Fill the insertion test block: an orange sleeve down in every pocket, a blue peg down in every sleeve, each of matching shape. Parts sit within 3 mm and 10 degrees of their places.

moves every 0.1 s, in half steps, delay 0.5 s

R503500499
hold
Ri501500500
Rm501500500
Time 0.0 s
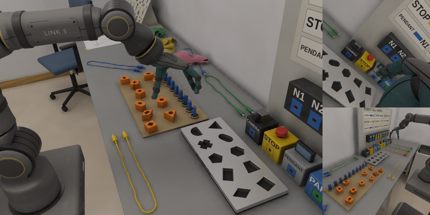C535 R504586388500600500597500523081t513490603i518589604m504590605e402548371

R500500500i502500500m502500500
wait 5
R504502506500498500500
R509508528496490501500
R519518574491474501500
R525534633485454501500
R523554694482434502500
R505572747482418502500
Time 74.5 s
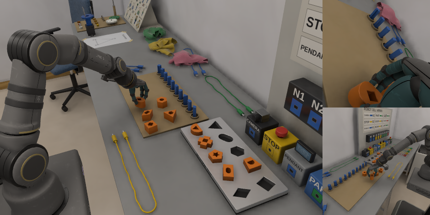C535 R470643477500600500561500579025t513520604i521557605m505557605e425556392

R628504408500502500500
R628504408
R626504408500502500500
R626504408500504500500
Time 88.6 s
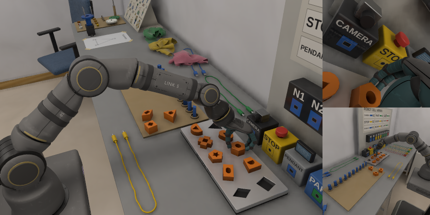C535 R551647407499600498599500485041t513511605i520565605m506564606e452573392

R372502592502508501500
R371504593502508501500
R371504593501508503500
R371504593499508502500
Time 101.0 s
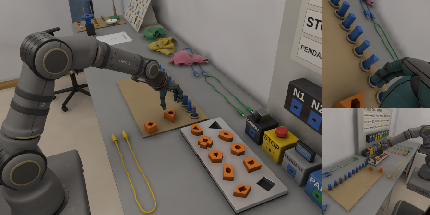C535 R500644459500600500571500570053t513506604i520572606m506572606e436559389

hold
hold
Rt500503500i500498500m500497500
Rt500506500i500496500m500494500
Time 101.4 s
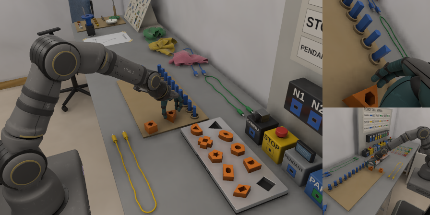C535 R500652459500600500571500570053t513506604i520572606m506572606e438561391

hold
Rt500505500i500496500m500494500
Rt500504500i500495500m500494500
Rt500504500i500495500m500494500
Rt500504500i500495500m500494500
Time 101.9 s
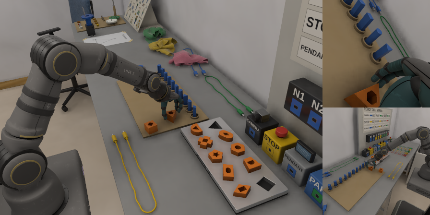C535 R500652459500600500571500570049t513508604i520570606m506570606e438561391

Rt500504500i500494500m500494500
Rt500501500i500494500m500493499
Rt500499500i500493500m500499499
Ri499493499
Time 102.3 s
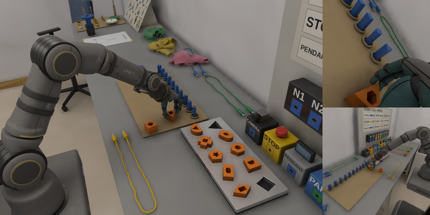C535 R500652459500600500571500570037t513514604i520565606m506562606e438561391

Ri499492500
Ri499492499
hold
Rt500508499i499497498m500497499
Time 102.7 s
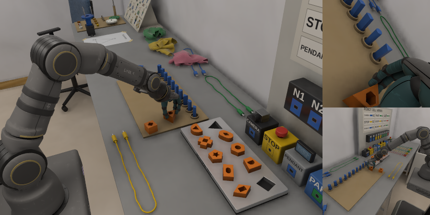C535 R500652459500600500571500570033t513513605i521560606m506557606e438561391

Rt501515498i499495498m499494498
Rt502521496i499493497m499492497
Rt502519497i499492498
Ri498489497m500493498
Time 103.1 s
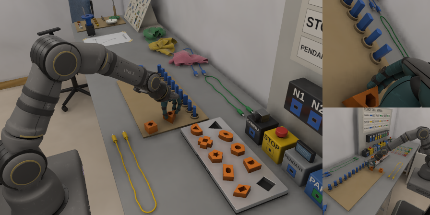C535 R500652459500600500571500570032t513511605i520554606m506558605e438561391

Rt501514497i498490497
Rt501511498i498491498m501495499
hold
Rt501512498
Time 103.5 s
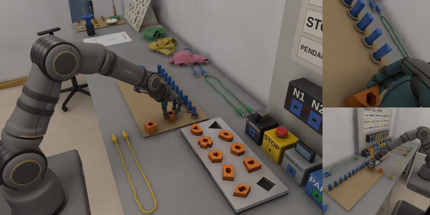C535 R500652459500600500571500570028t513516604i521555605m504556604e438561391

R501486498
R501462498
R509430495500496500500
R520402490500490500500
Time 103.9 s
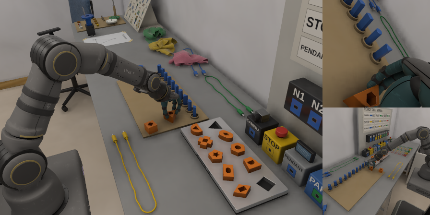C535 R500652459500600500571500570028t513515605i521555606m505556605e438561391

R551408478500478500500
R586442459498460499500
R619476446500446500500i498490497
R638496438502438501500
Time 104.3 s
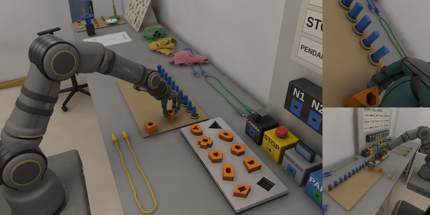C535 R500647459500600500571500570028t513515605i521555606m505556605e437560389

R641506437503436499500t501515497m500494498
R635514436504438497500t501517497i497489497m500493498
R611530444504448497500t502517496
R574546460503466499500
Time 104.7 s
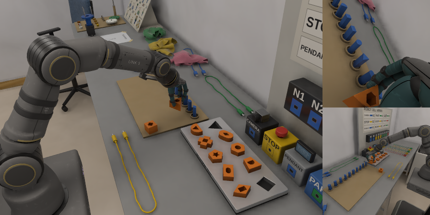C535 R512636453500600498557501582028t513515605i521555606m505556605e445562381

R538550476
R515534492501494498500
Rt502514498m501494498
Rt501512498i498491497m501495498
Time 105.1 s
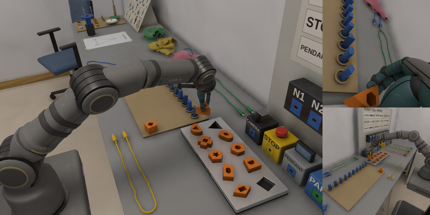C535 R534638444501600500525500597028t512515604i521555606m505556605e464581377

hold
hold
hold
R498504499
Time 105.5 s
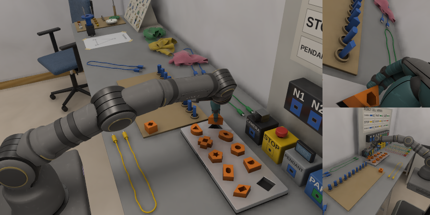C535 R539645441501600501517499598028t513515604i521555606m505556605e468589377

R498508499499500497500
R498512499500502496500
R500512500
R500514500
R500514500499500497500
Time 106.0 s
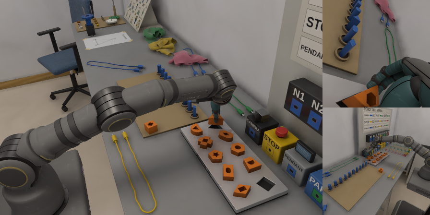C535 R539645441501600500517499598028t513515604i521555606m505556605e468589377

R498514499
R499514497
R501514498
R501514498
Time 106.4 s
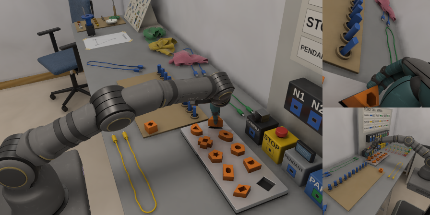C535 R539647441503600500518499598028t513515604i521555606m505556605e468588377

R500514500
R500512500
R500510500
hold
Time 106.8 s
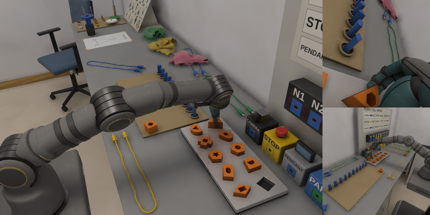C535 R539650441504600500518499598028t513515604i521555606m505556605e468588377

hold
R501500498t501510498i498493498m500497499
R501498498t500504500i499497500m500499500
Rt500499500i500501500m500501500
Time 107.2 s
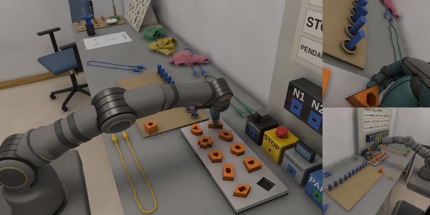C535 R539652441504600500518499598028t513515604i521555606m505556605e469589377

R500492500t500499500i500501500
R500474500t500498500i500502500m500502500
R494452499500498500500t500498500i500502500m500503500
R472432498502490501500t500495500i500506500m500507500
R441424498501478503500t500494500i499512499m500511500
R399444498501462503500t500497500i499510499m500508500
R365472500498448504500t500501500i499505499
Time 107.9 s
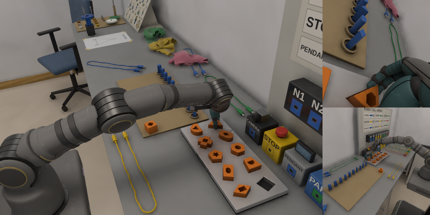C535 R539652441504600500518499598031t512513605i521557606m505557605e469589377

R341494499498438504500t500503500
R331502501498436504500
R329504500497434505500
R334506500497436505500t500501500
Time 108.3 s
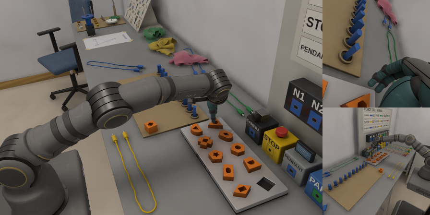C535 R533641442504600501511499599045t512508605i521565606m505566605e465581373

R359506499497444505500
R390504498500456504500
R432502498500472504500
hold
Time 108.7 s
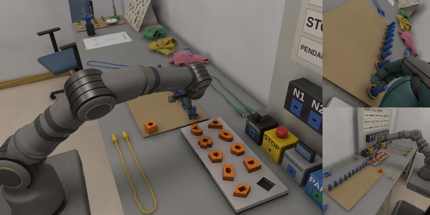C535 R508639442503600501478500598045t512510605i520567605m505568605e458570367

R487500498
hold
R500500500500500500500
hold
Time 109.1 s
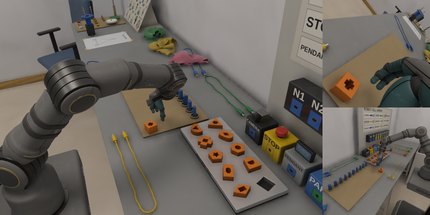C535 R485640442501600500450500587045t512511605i520567605m505568605e453565365

hold
R496524500500504500500
R493548501498506499500
R490562502
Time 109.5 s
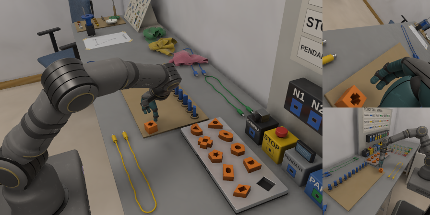C535 R482640442500600500447500584045t512511605i520567605m505568605e453565365

R493560501
R497542501
hold
hold
hold
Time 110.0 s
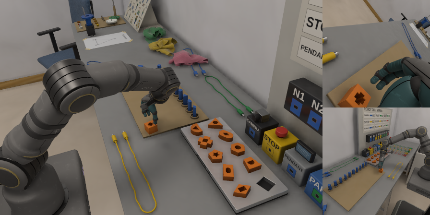C535 R482646442500600499449500586045t512511605i520567605m505568605e454567365

hold
Rt500503500i500497500m500497500
Rt500505500i500495500m500495500
hold
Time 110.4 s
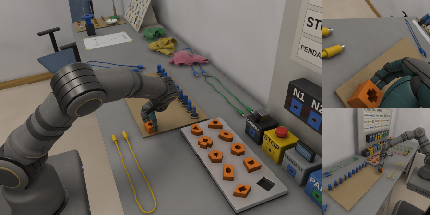C535 R481652442500600499449501586045t512511605i520567605m505568605e456569366

Rt500505500i500495500m500495500
Rt500505500i500496500m500495500
Ri500496500m500495500
Rt500501500i500501500m501500500
Rt501509498i499497500m500497499
Rt502518496i499493499m500493498
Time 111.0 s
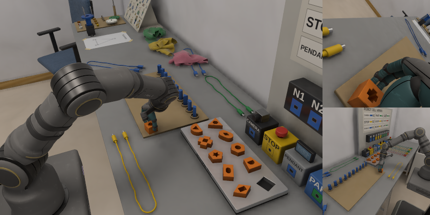C535 R481652442500600499449501586036t512515605i520563605m505564605e456569366

Rt502522494i499490498m499490497
Ri499489497m500489496
Rt501521494i499488497m500488496
hold
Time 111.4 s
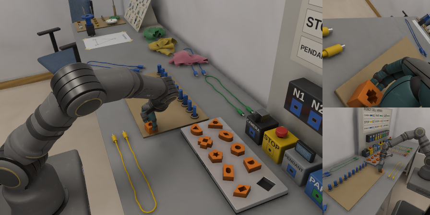C535 R481652442500600499449501586033t513516605i520562605m505561605e456569366

hold
R501470498t502522494
R504440497500502500500
R519408484501510498500
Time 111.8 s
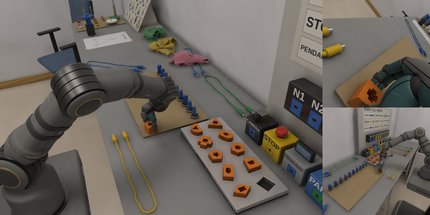C535 R481652442500600499449501586030t513518604i520560605m506561605e456569366

R539400465500520500500
R572424437502536501500
R601460413501550503500
R621488396502560501500
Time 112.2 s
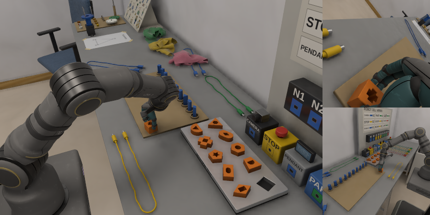C535 R481648442500600499449501586030t513518605i520560605m506561605e455567365

R630500391500564500500
R631504388500564500500
R631504390500566500500
R631504388500566500500
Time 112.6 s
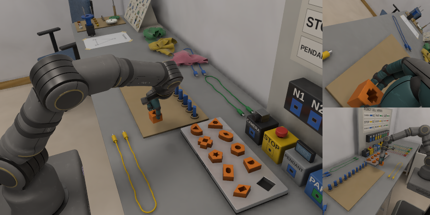C535 R491635434500600500465500594030t513518605i520560605m506560605e449562361

R631504390500566500500
R631504388500564500500
R631504390501564498500
R631504390501566498500
